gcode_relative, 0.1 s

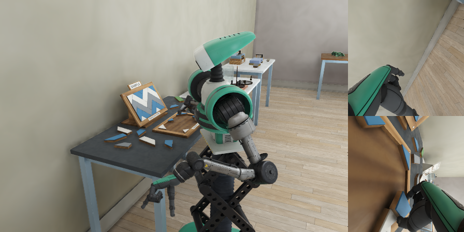R -39 -664 42, -62 -9 -78, 16 -99 -2, 28, tips 15 17 124, 15 76 125, 6 45 63, -10 43 56, -22 42 51. L 359 436 112, 33 55 -76, -86 51 0, 72, tips 15 12 123, 15 -105 124, 6 -43 74, -10 -40 66, -22 -39 60. Base. Camera 398 1249 773, -12 -93 -35, -99 14 -3

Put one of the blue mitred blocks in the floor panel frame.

T1 G91 G1 X0.0 Y-0.7 Z-1.5 A2.9 B0.6 C0.0 S12.7
T2 G91 G1 X0.0 Y0.0 Z0.0 A0.0 B0.0 C0.0 S71.5
